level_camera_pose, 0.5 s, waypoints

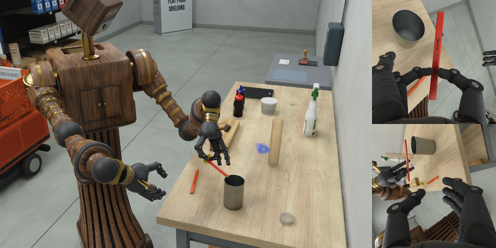R -91 711 976, 61 59 53, -35 80 -48, 36, tips 0 -27 145, 23 26 147, 0 26 147, -23 26 147. L 80 723 1132, -6 79 -61, -75 -44 -49, 8, tips 0 16 129, 23 -82 143, 0 -10 131, -23 -82 143. Camera 883, 0 45 89, 100 1 0
R477678494561559553465580452036t500500500i500500500m500500500r500500500 L520681533494579439425456451008t500500500i500500500m500500500r500500500

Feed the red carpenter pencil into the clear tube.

R482675494566556550456583465036i500499500m500499500r500499500 L491682522478567429438434457000t500496498m500505497
